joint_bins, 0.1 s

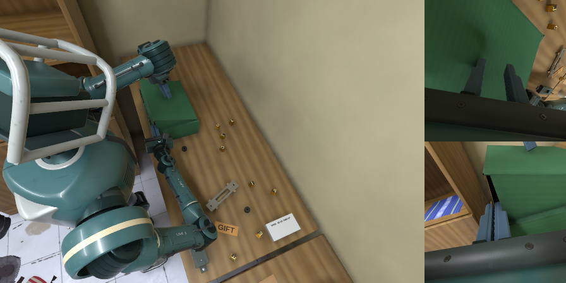R joints 42 10 -94 98 -24 -10 -107, 288 241 117, 13 98 -14, 98 -14 -10, 2. L joints 110 -8 123 105 87 85 101, 408 356 165, 15 -47 -87, 17 -86 49, 30. Torso joints 486. Base. Camera 164 -365 965, 32 43 -85, 87 -49 8

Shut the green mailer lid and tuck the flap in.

127 128 128 128 127 128 128 0 128 128 128 128 128 128 128 70 128 128 128 128
